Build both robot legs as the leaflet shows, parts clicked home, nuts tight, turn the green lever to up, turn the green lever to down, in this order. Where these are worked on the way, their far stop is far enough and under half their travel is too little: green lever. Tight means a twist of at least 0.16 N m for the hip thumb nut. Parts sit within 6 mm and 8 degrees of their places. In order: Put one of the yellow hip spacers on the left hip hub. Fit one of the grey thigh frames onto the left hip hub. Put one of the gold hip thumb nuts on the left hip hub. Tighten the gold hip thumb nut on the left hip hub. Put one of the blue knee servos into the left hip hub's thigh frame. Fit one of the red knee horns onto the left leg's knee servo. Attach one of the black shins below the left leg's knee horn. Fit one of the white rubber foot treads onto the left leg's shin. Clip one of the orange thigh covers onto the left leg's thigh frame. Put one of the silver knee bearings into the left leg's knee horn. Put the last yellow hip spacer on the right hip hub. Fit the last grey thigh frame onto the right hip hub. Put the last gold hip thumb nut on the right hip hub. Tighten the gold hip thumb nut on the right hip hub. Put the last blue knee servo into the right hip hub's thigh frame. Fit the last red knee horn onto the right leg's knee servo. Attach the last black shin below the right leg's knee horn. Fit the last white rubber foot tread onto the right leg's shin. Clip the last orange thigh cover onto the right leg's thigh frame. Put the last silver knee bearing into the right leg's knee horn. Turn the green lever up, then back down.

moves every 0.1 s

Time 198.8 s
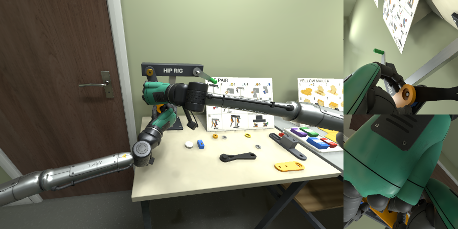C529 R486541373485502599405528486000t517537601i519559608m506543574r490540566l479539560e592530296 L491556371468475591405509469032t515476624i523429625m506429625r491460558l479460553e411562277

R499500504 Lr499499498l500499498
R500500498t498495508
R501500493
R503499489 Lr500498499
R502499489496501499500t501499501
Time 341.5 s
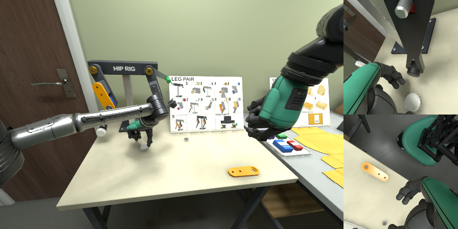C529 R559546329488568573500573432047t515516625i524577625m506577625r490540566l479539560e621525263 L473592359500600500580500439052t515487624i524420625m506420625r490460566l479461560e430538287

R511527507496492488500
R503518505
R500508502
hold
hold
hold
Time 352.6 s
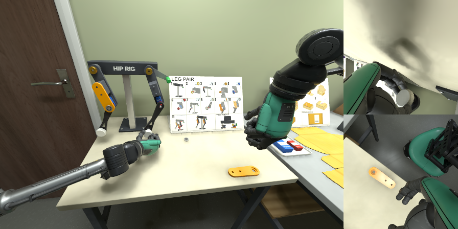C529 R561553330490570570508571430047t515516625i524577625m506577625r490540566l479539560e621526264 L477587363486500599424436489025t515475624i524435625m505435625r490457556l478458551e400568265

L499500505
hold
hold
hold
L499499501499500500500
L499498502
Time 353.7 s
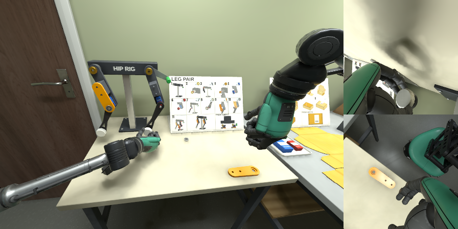C529 R561553331490570570509571430047t515516625i524577625m506577625r490540566l479539560e621526264 L477587367486501599424436490029t516478624i525433626m505434625r490457556l478458551e401567266

L499500504
L499500504
L499500505
L499500506
L499499507
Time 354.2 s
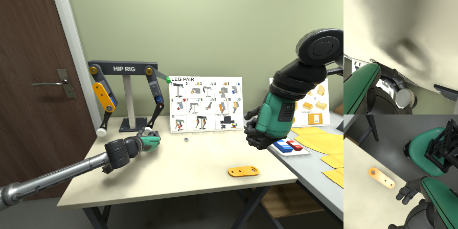C529 R561553331490570571509571430047t515516625i524577625m506577625r490540566l479539560e621526265 L477587368487501599424436490029t515478624i525434625m506434625r490457556l478458551e402567267

L500500501500500500500
hold
L499500502
Lt503477494i497510497
hold
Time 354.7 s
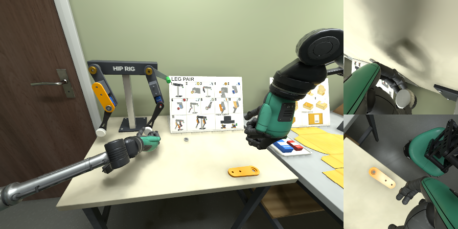C529 R561553330490570570508571430047t515516625i524577625m506577625r490540566l479539560e621526264 L477587368487501599424436490030t514478624i524434625m506433625r490457556l478458551e402567267

hold
hold
L499499501t504476493m500511496
L499499503i498511497
L499499503
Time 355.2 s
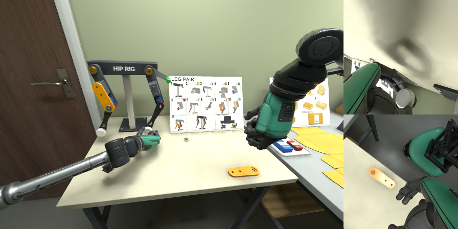C529 R561553331490570570508571430047t515516625i524577625m506577625r490540566l479539560e620526264 L477587368487501599424436490030t515477624i524433626m506433625r490457556l478458551e402567267

L499499503i498512496
L499500502
hold
hold
L499500502
L499500504
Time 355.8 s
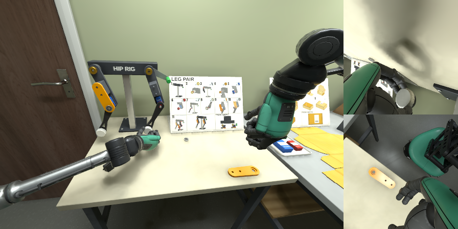C529 R561553331490570570508571430047t515516625i524577625m506577625r490540566l479539560e620526264 L477587369487501599424436490029t516477624i524433625m506433625r490457556l478458551e402566267

L498499504
L498499505
hold
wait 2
L498499505t503467488i497518494m499517493l500500501
L498499507t504460484i497521493m499520492
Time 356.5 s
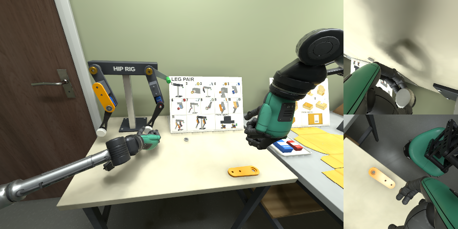C529 R561553331490570571508571430047t515516625i524577625m506577625r490540566l479539560e621526265 L477587370487501599424436490029t516477624i524433625m506433625r490457556l478458551e402566268

L498499509t504460483i496522492
L498499509
L498499510l501500500
L497499511
hold
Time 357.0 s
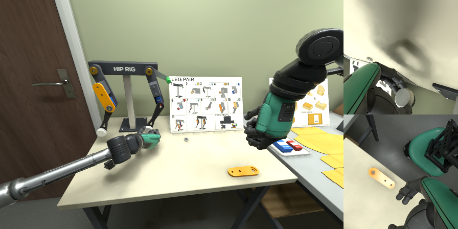C529 R561552331490570571509571430047t515516625i524577625m506577625r490540566l479539560e621526265 L477588372487501599424436491028t516476624i523433625m505433625r490457556l478458551e403566269

hold
hold
Rt500497500i499504501m500496498
Rt500489501i497513501m499480488
Rt500479500i495522500m499472472
Rt500476498i494522497m500473459
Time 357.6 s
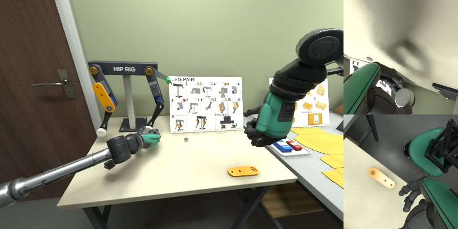C529 R561552331490570571508571430058t515501625i520596626m505552604r490540566l479539560e621526265 L477588372487501599424436491028t516476624i523433625m505433625r490457556l478458551e403566269

Ri494514497m501487465
Rt500491498m501495483
Rm501498493
Rm500500496
R500501502t500508502i500498501 Lt503469489i498517495m501515494
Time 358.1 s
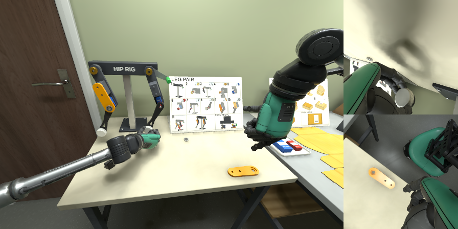C529 R561552331490570571508571430072t515488623i515605624m506543575r490540566l479539560e621526265 L477588372487501599424436491028t516476624i523433625m505433625r490457556l478458551e403566269

R501503503t500513502i500493502 L498499506t501489498i499506499m500506499
R503508504498500500500t500515500i500489501 L499499503t500501500i500499500m500499500
R504524508490500498500t500511496i500488500 L499499502t500501500
R504541512481500497500t500509491i500492498 L499499500t500501500i500498500m500498500
R503550514475500496500t501511484i500491490 L500500496t500501500i500498500m500498500
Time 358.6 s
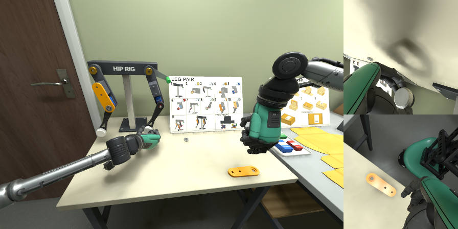C529 R563566333492583555510556418043t515508619i515589624m506544574r490540566l479539560e618527268 L477587370487501599424436490034t516479624i524430625m505431625r490457556l478458551e403566268

R503553512472500496500t501509486i501488482e477500533 L500499491499500500500t500505500i500494500m500494500r500501501l500501501
R504553508471499495500i501491485e474502534 L497498481496500498500t500510500i500490500m501488500r500500503l500500503
R504551504472499495500i501498493e472507533 L492494471491500494500t500507500r500502506l500502505
R503544498476500496500t500503499i500500501l500500499e475512528 L481485464483498489500m501495500r500501503l500501503
R503535493481500497500t500501500i500500499e482512519 L471476461476497485500r500500502l501502504
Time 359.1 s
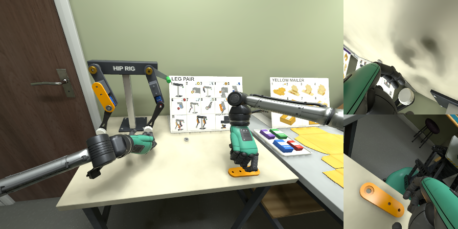C529 R565593333499600508513508401029t516517607i516579609m506544574r490540566l479539560e605530286 L471584356486521597417444500052t516487624i524420625m506419625r490459561l478460556e395562262

R503522490488500498500t500499500 L464470462473496484500t499500500r500500502
R502511490495500499500t500499500 L460467465472495484500r500500503l501501503
R501504493 L458465468472494485500
L457466470472493485500r500500502
L456466472472492486500l500500501
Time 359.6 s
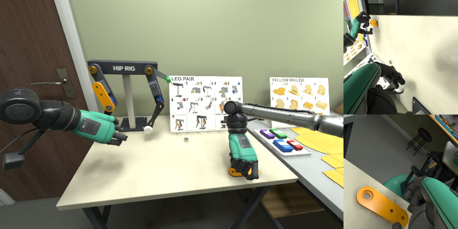C529 R566598330500600500514500401030t516516607i516578607m506544574r490540566l479539559e603532288 L449568337490568572404474511052t515487624i524420625m506420625r490459564l479461559e381548247

L456466473472491487500r500501501
L456467473471489488500r500501501
L456470473471488489500e497485493
L458473473471488491500
L461477473471488493500
